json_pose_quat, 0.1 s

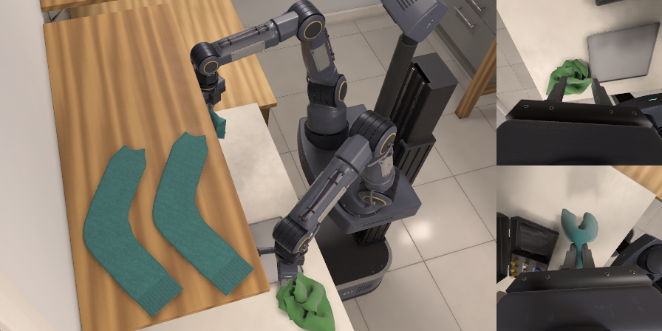R 494 -151 261, 1 0 -100, -88 -48 -1, 10. L 426 375 162, 0 0 -100, -27 -96 0, 49. Base. Camera 724 866 1466, -20 -54 -82, -95 30 3
{"right": {"position": [0.494, -0.151, 0.261], "rotation": [0.003, -0.859, 0.512, -0.002], "gripper": 0.010}, "left": {"position": [0.426, 0.375, 0.162], "rotation": [0.001, 0.991, -0.134, -0.002], "gripper": 0.049}, "base": [0.000, 0.000, 0.000]}

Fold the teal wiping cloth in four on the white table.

{"right": {"position": [0.471, -0.152, 0.263], "rotation": [0.002, -0.819, 0.574, -0.002], "gripper": 0.005}}
